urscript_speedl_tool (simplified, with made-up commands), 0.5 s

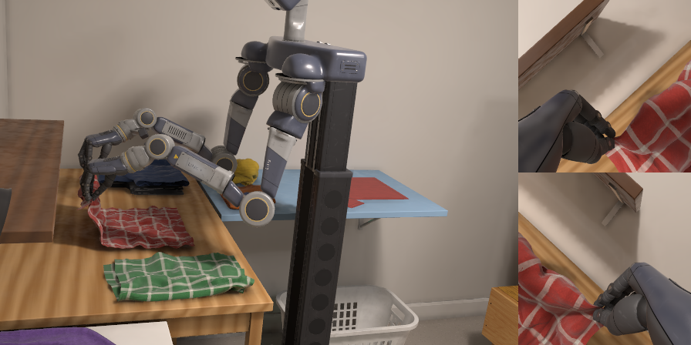R -483 517 1731, -32 93 -19, -80 -37 -48, 0, tips 16 38 125, 22 50 126, 4 50 125, -13 47 122, -28 49 110. L -409 518 1487, -37 93 -2, 93 37 5, 0, tips 13 -38 125, 21 -49 125, 2 -46 125, -12 -47 122, -27 -49 109. Base. Camera 1493, 2 27 96, 100 -9 0

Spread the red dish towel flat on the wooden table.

right: speedl(in_tool([-0.018, 0.038, 0.100, -0.03, 0.00, 0.00]), a=5)
right: rq_move(255)
right: set_thumb([0.000, 0.000, 0.000])
right: set_index([0.000, 0.000, 0.000])
right: set_middle([0.000, 0.000, 0.000])
right: set_ring([0.000, 0.000, 0.000])
right: set_little([0.000, 0.000, 0.000])
left: speedl(in_tool([-0.018, -0.040, 0.099, 0.04, 0.00, 0.00]), a=5)
left: rq_move(255)
left: set_thumb([0.000, 0.000, 0.000])
left: set_index([0.000, 0.000, 0.000])
left: set_middle([0.000, 0.000, 0.000])
left: set_ring([0.000, 0.000, 0.000])
left: set_little([0.000, 0.000, 0.000])
set_base([0.000, 0.000, 0.000])
